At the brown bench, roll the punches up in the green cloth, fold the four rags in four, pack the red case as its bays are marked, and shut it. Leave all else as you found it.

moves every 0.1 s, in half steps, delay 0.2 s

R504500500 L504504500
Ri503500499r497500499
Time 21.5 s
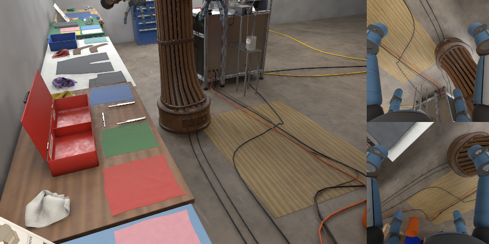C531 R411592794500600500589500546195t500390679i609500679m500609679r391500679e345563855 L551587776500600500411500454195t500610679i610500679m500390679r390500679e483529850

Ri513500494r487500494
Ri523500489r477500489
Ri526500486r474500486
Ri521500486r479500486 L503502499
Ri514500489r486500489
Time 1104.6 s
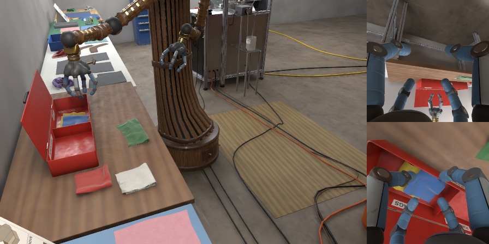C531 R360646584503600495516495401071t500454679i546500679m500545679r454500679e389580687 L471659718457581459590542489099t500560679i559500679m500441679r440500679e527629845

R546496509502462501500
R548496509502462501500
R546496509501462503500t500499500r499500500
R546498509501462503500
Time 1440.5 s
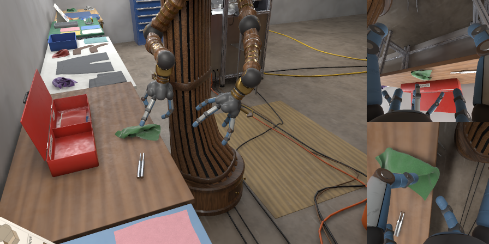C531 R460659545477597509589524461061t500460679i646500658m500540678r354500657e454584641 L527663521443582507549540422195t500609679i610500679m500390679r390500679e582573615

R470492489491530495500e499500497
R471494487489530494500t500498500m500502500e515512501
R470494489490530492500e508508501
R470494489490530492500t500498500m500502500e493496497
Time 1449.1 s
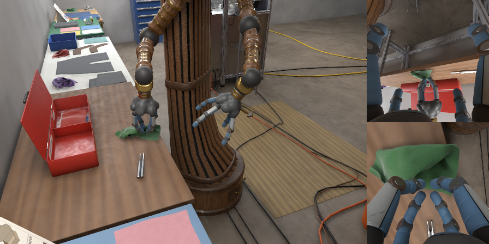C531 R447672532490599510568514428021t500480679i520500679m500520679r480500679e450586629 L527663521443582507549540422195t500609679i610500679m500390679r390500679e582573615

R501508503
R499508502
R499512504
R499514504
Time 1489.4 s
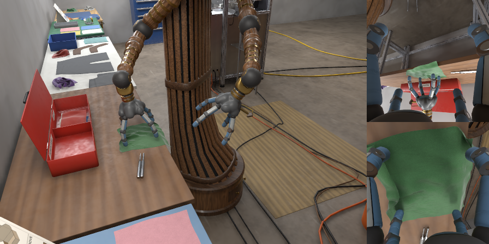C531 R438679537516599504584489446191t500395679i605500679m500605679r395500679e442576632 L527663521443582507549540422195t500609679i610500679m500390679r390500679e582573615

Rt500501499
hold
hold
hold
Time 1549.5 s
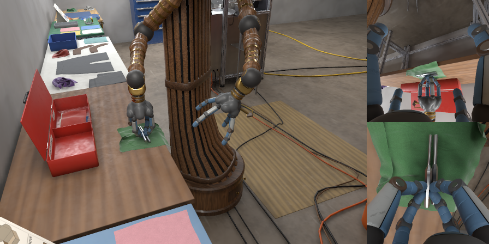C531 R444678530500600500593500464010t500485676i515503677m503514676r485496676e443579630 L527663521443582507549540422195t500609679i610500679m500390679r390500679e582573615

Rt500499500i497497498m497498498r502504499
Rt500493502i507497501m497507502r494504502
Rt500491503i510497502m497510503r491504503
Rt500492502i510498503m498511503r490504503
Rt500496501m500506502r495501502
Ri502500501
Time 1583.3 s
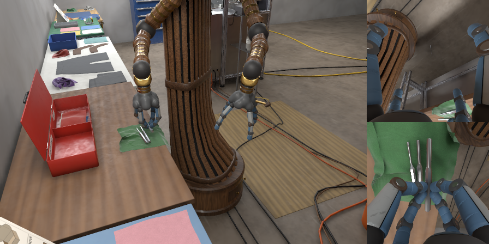C531 R451670535501600500593499465010t500486676i516504677m503515676r486497676e445577637 L558670534483598505542512410195t500609679i610500679m500390679r390500679e598586630

hold
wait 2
R500498504
hold
hold
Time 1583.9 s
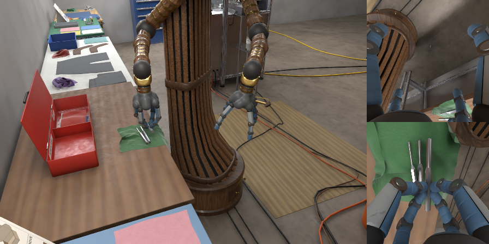C531 R451670535500600500594500465010t500486676i516504677m503515676r486497676e445578638 L558670534483598505542512410195t500609679i610500679m500390679r390500679e598585630

hold
R501504503495500513500
R504512501489502524500
R506516502488502527500
R504516501487500529500
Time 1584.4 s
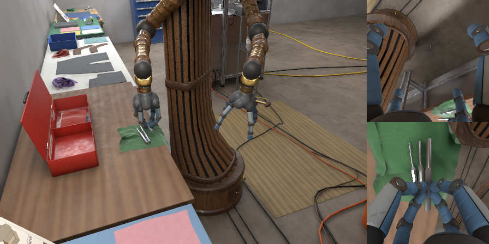C531 R451670536497600498594503465010t500486676i516504677m503515676r486497676e446578639 L558670534483598505542512410195t500609679i610500679m500390679r390500679e598585630

R504516500487500529500
R504516501488502526500
R504516501491500518500
R501514503495500509500
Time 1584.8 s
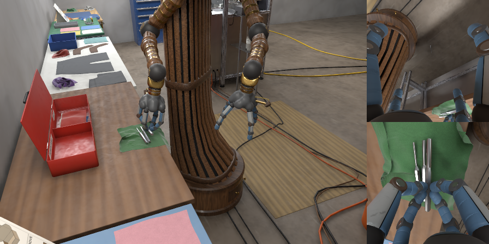C531 R451674535475596489591519463010t500486676i516504677m503515676r486497676e451580642 L558670534483598505542512410195t500609679i610500679m500390679r390500679e598585630

R499512504499500504500
R499512502499500504500
hold
hold
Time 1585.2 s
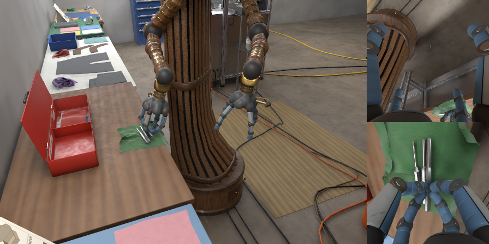C531 R451678535467593485589526462010t500486676i516504677m503515676r486497676e454582643 L558670534483598505542512410195t500609679i610500679m500390679r390500679e598585629

hold
hold
R499500504t500504498i489496494m497491495r509503495
R499498504t500498500i498496497m497499498r500503498
Rt500490502i507496501m497508502r491503502
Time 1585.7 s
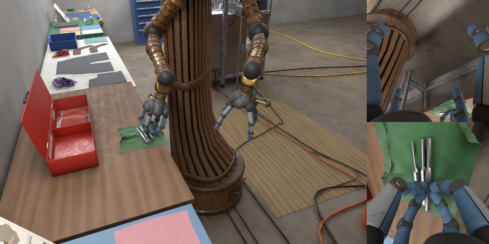C531 R451679535466593485589527462010t500486676i516504677m503515676r486497676e454582643 L558670534483598505542512410195t500609679i610500679m500390679r390500679e598585629

Rt500488503i510496502m497511503r488503503
Rt500490503i511498503m497511503r489503503
Rt500496501i506500502m499506502r494501502
Ri502500501m500502501
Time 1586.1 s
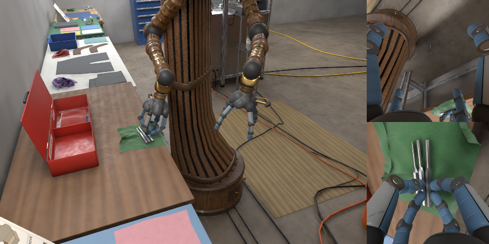C531 R451678535466593485589526462024t500477678i521500677m501521677r479499677e454582643 L558670534483598505542512410195t500609679i610500679m500390679r390500679e598585629

hold
hold
R506478502502498494500t500498500i501500500m500501500r499500500
R509458504505498487500t500497501i503500500m500502500r497500500
R509450504506498485500m500503500
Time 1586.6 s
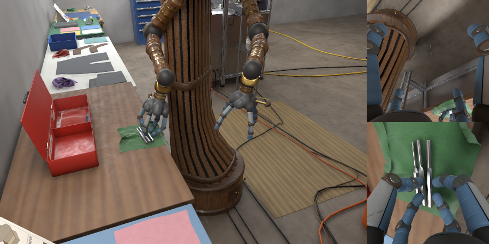C531 R451678535466593485589526462034t500473679i527500679m500527679r473500679e454582643 L558670534483598505542512410195t500609679i610500679m500390679r390500679e598585629

R512456507507496486500t500498500
R542474514507496486500
R567494521507494486500
R551502519505496491500
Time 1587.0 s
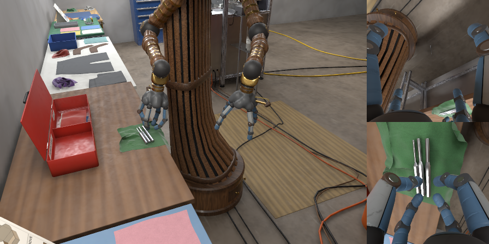C531 R454669535476596488592519465039t500471679i529500679m500529679r471500679e450579643 L558670534483598505542512410195t500609679i610500679m500390679r390500679e598585629

R518500509
hold
hold
hold
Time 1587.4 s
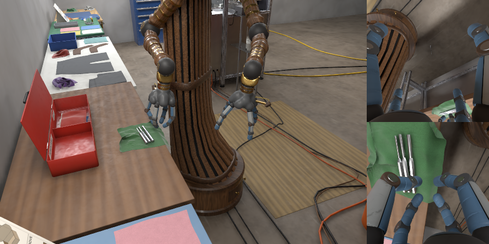C531 R464669538482598491594514468040t500470679i529500679m500530679r470500679e450579643 L559670534483598505542512410195t500609679i610500679m500390679r390500679e598585629

hold
R539502515503498493500
R578504527505496487500e515512501
R591504530507494486500e517516500
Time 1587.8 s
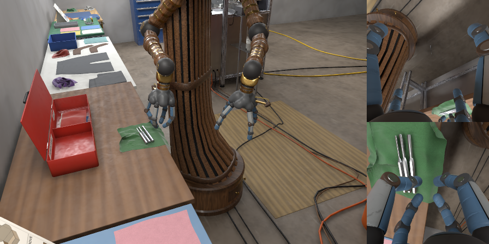C531 R464669539483598492594514468040t500470679i529500679m500530679r470500679e450579643 L558670534483598505542512410195t500609679i610500679m500390679r390500679e598585629

R589504529508494484500
R589504529508494484500
R583510529508494484500
R551538523506490489500
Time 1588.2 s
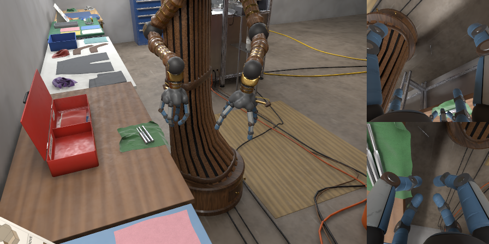C531 R485670545494600496596505473040t500470679i529500679m500530679r470500679e453581644 L559670534483598505542512410195t500609679i610500679m500390679r390500679e598585630

R517568517503488497500
R499582515501488498500
R499582515499486497500
R499580515498486499500
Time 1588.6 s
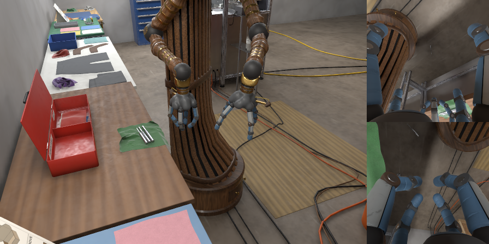C531 R494681549500600500598500480040t500470679i529500679m500530679r470500679e454583642 L558670534483598505542512410195t500609679i610500679m500390679r390500679e598585629

R499580515500486500500e506514485
R499582515500486500500
R501582515498486499500
R500580513498486499500
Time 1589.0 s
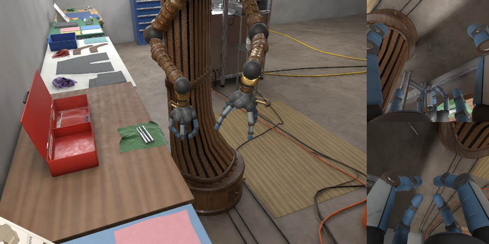C531 R494699552500600500600500491040t500470679i529500679m500530679r470500679e454585638 L558670534483598505542512410195t500609679i610500679m500390679r390500679e598586629

R499580515500486500500
R496584516499488502500
R494588515497490501500
R492590516498490499500e523526472
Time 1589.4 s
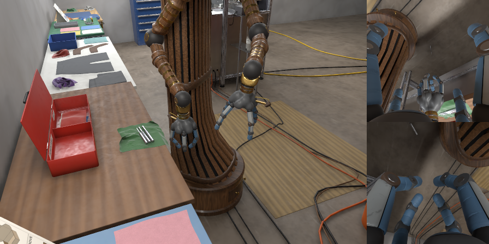C531 R494718554500600500600500501040t500470679i529500679m500530679r470500679e456589633 L558670534483598505542512410195t500609679i610500679m500390679r390500679e598586629

R494590515500488500500e527528467
R493590514500488500500
R492590516498490499500
R492588516497490501500
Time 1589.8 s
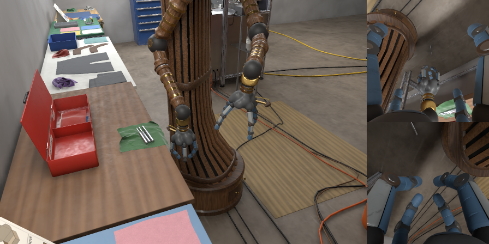C531 R493738557500600500599500510040t500470679i529500679m500530679r470500679e461595626 L558670534483598505542512410195t500609679i610500679m500390679r390500679e598585630

R494588515499488502500
R494588515500488500500
R493588514500488500500
R491580512499490502500
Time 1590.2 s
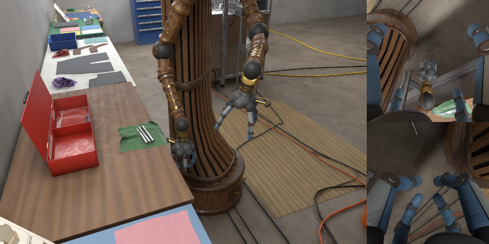C531 R491759560500600500598500519040t500470679i529500679m500530679r470500679e467601616 L558670534483598505542512410195t500609679i610500679m500390679r390500679e598585630

R493572512499492502500
R495554513500494500500
R499526508
hold
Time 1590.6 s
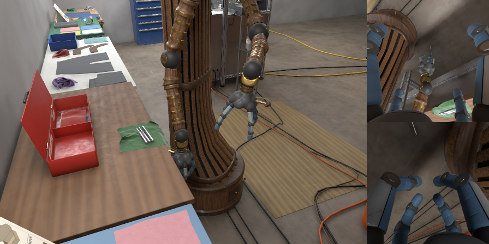C531 R490775562500600500597500525040t500470679i529500679m500530679r470500679e479609602 L558670534483598505542512410195t500609679i610500679m500390679r390500679e598586630

R497498503499500502500
hold
hold
R500500500 L499500502
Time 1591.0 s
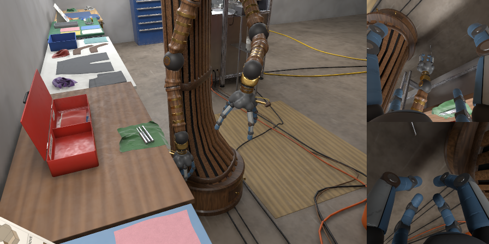C531 R490778563500600500596500526040t500470679i529500679m500530679r470500679e483610599 L558670534483598505542512410195t500609679i610500679m500390679r390500679e598586630

R500506500e505510504 L499506502e498504495
R499514502e502520505 L499514502e500514496
R499524502e499528502 L499524504e499526497
R500534500e501536498 L499532504e499534497
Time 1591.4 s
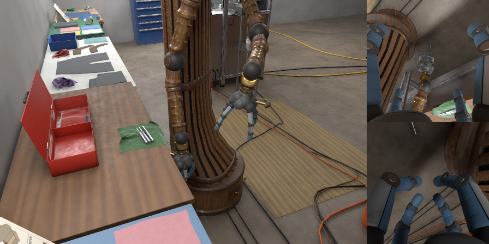C531 R490779563500600500596500526040t500470679i529500679m500530679r470500679e484611599 L558672534483598506542512410195t500609679i610500679m500390679r390500679e598586629

R502542501e504542495 L499542504e497540497
R501548503e511546487 L499548502e495540496
R499550502e514546484 L499550502e495538496
R499544502e507544492 L501544503e497538497
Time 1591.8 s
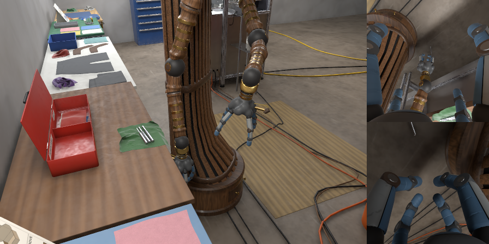C531 R490788563500600500596500526040t500470679i529500679m500530679r470500679e484618599 L558680534483598506542512410195t500609679i610500679m500390679r390500679e598593629

R497538501e500540500 L501538503e499538497
R499538502e500540500 L499538504e499538497
R500540500e503542497 L499540504e497538497
R500538500e500540500 L499538502e499538497
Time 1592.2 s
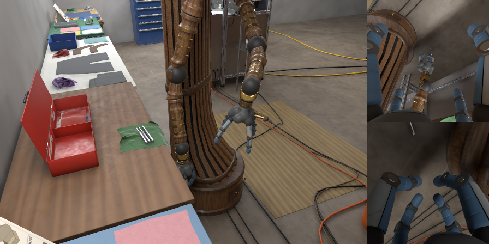C531 R490798563500600500596500526040t500470679i529500679m500530679r470500679e486628597 L558690534483598506541512410195t500609679i610500679m500390679r390500679e598602629

R499538502e501540498 L499538502e499538497
R499538502e501540498 L501536503e499538497
R500536500e497540501 L500536504e499538497
R499538502e501542498 L499538504e497538497
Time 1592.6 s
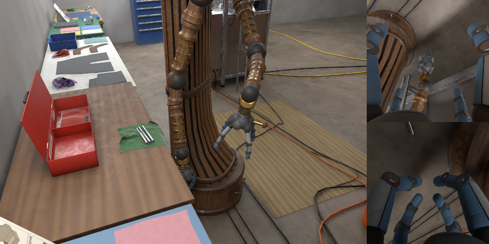C531 R489807563500600500596500526040t500470679i529500679m500530679r470500679e486637597 L558699534483598505542512410195t500609679i610500679m500390679r390500679e598611629

R499538502e501540498 L499538502e497538497
R500540500e501542496 L499540502e498538495
R500542500e501542496 L499540502e500538496
R501540503e501542498 L499540502e499540497
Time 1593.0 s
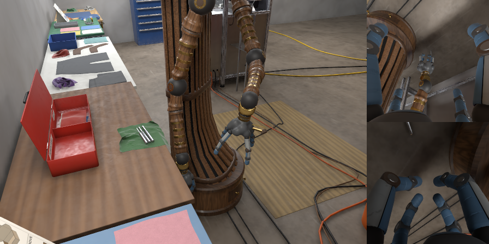C531 R490816563500600500596500526040t500470679i529500679m500530679r470500679e486646597 L558708534483598505542512410195t500609679i610500679m500390679r390500679e598620629

R501538503e500540500 L499538502e497538497
R499538502e500540500 L499538504e497538497
R500540500e501542498 L499540504e499538497
R500538500e500542500 L499540502e499540497
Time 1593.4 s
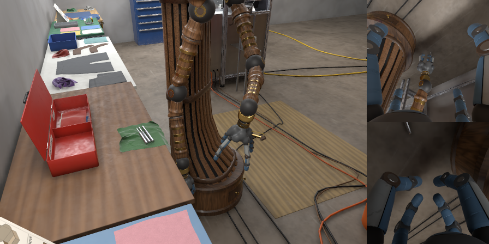C531 R490825563500600500596500526040t500470679i529500679m500530679r470500679e486655597 L558717534483598506542512410195t500609679i610500679m500390679r390500679e598629629

R500538500e500540500 L499538502e497538497
R499538502e500540500 L499538502e497538497
R499538502e497540501 L501536503e499538497
R499532502e490538509 L501532503e501540498
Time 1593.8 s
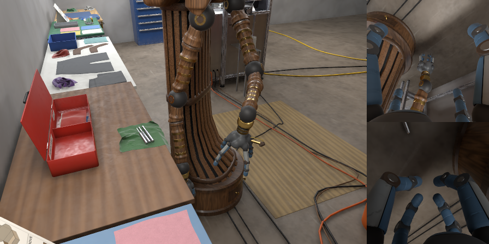C531 R490834563500600500596500526040t500470679i529500679m500530679r470500679e486664597 L558726534483598506542512410195t500609679i610500679m500390679r390500679e598638629

R500522500e484532515 L499522502e503534499
R500512500e490520509 L499512502e501520498
L499504502
R499500502
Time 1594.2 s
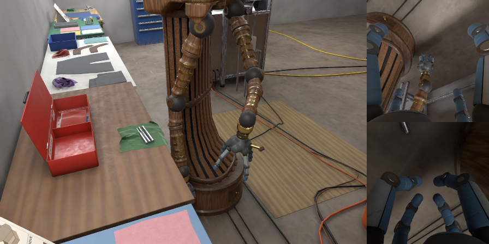C531 R490840563500600500596500526040t500470679i529500679m500530679r470500679e484672599 L558732534483598505542512410195t500609679i610500679m500390679r390500679e598647629

hold
hold
hold
R465496497500488500500
R429492495500476500500
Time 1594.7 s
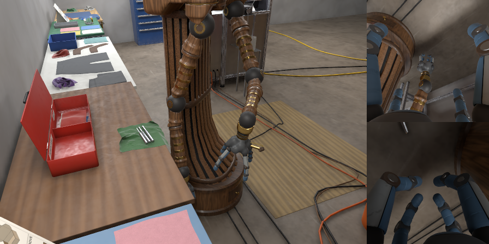C531 R490840563500600500596500526040t500470679i529500679m500530679r470500679e483673600 L558733534483598506542512410195t500609679i610500679m500390679r390500679e598648629

R413490493498472499500
R422490492498474499500
R451492494500484500500
R484496498
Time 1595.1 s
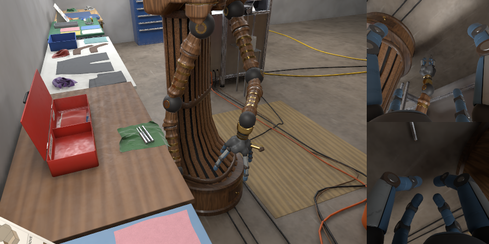C531 R478839562500600500592500540040t500470679i529500679m500530679r470500679e477670595 L558733534483598505542512410195t500609679i610500679m500390679r390500679e598648629

hold
R499498502
hold
R499504502e502506501 L499504502e498504495
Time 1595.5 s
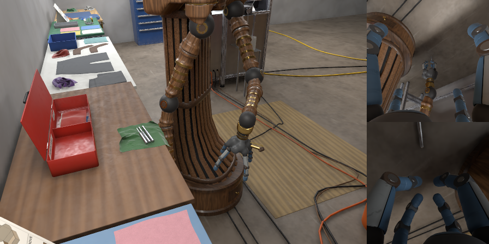C531 R471839561500600500589500546040t500470679i529500679m500530679r470500679e474669592 L559733534483598505542512410195t500609679i610500679m500390679r390500679e598648630

R502514501e502518501 L499514502e498514495
R502526501e501528498 L499526502e497526497
R500536500e501538496 L499534502e497534497
R500544500e509546493 L499544502e497538497
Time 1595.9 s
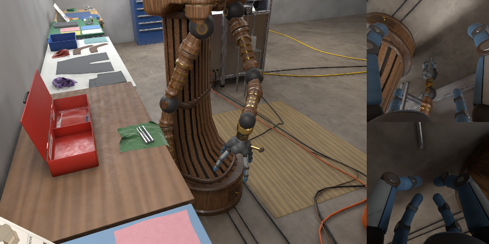C531 R471840561500600500589500546040t500470679i529500679m500530679r470500679e474670593 L558735534483598506542512410195t500609679i610500679m500390679r390500679e598649629

R500552500e522550482 L499552502e495540496
R499548502e516548487 L499546502e497540497
R499540502e503542497 L499540502e499540497
R499538502e498540499 L499538502e499538497
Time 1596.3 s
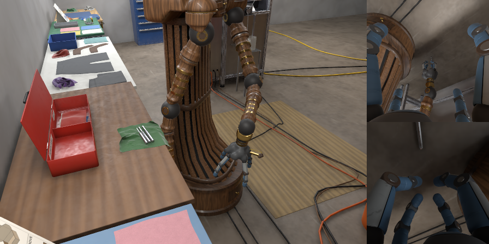C531 R471850561500600500589500546040t500470679i529500679m500530679r470500679e476680591 L558744534483598506541512410195t500609679i610500679m500390679r390500679e598658629

R500540500e501542498 L499540504e499540497
R500540500e503542499 L501540503e499540497
R500540500e503542497 L501540503e497538497
R499538502e500540500 L499538502e497538497
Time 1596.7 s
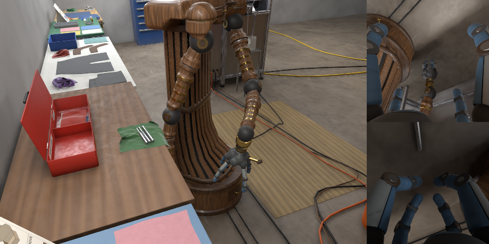C531 R471859561500600500589500546040t500470679i529500679m500530679r470500679e476689590 L558754534483598505542512410195t500609679i610500679m500390679r390500679e598667629

R499538502e500540500 L499538502e497538497
R500538500e501540498 L499538502e497538497
R502538501e501540498 L499540502e499538497
R500538500e500540500 L499538502e499538497
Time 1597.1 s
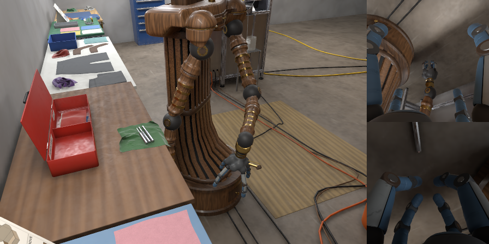C531 R471868561500600500589500546040t500470679i529500679m500530679r470500679e477698590 L558763534483598506542512410195t500609679i610500679m500390679r390500679e598676629

R500538500e500540500 L499538502e499540497
R500540500e501542498 L499540502e497540497
R499540502e501542498 L499540502e497540497
R500538500e499540502 L499538502e499540497
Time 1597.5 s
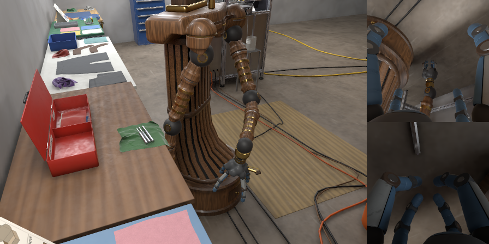C531 R471877561500600500589500546040t500470679i529500679m500530679r470500679e477707590 L558772534483598506542512410195t500609679i610500679m500390679r390500679e598685629

R500532500e488536510 L499532502e501538498
R500522500e478528518 L501522503e503534499
R499510502e488516510 Le501518498
L499500502
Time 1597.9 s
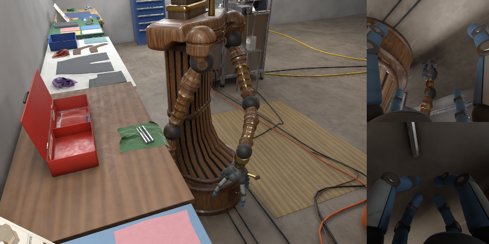C531 R471886561500600500589500546040t500470679i529500679m500530679r470500679e475716591 L558780534483598506542512410195t500609679i610500679m500390679r390500679e598694629

R502498501 L500500500
hold
hold
R494496500
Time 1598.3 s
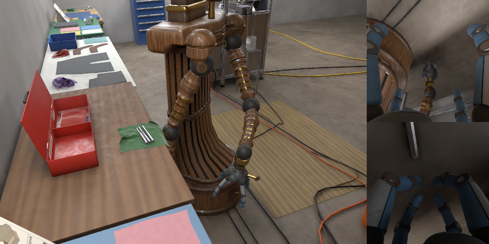C531 R471887561500600500589500546040t500470679i529500679m500530679r470500679e474718593 L558781534483598505542512410195t500609679i610500679m500390679r390500679e598697629

R461486502500498500500
R423474505500494500500
R404468507498494499500
R404466505498494499500
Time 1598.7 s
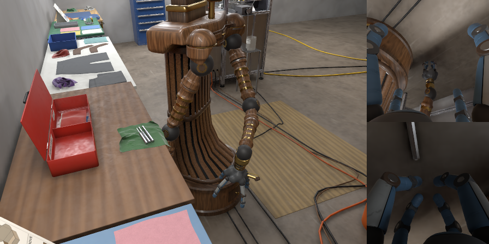C531 R468886561500600500589500546040t500470679i529500679m500530679r470500679e472717593 L558781534483598506542512410195t500609679i610500679m500390679r390500679e598697629

R406466505500492500500
R412470506
R445482503500496500500
R482492502
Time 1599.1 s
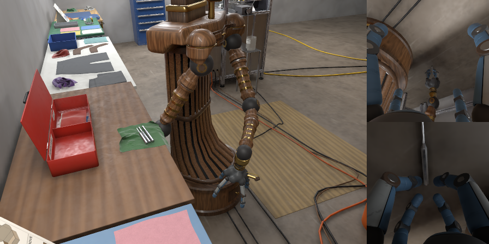C531 R447879563500600500586500551040t500470679i529500679m500530679r470500679e460710593 L558781534483598505542512410195t500609679i610500679m500390679r390500679e598697629

R498498499500500500500
hold
R502500501
L499500502
